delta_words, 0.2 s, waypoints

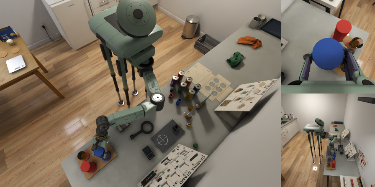R -270 977 123, -19 82 -54, -94 0 34, 58. Base. Camera 1167, -1 87 50, 100 1 0

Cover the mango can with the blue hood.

R down 55 tipaway 0 close 1 B499500500
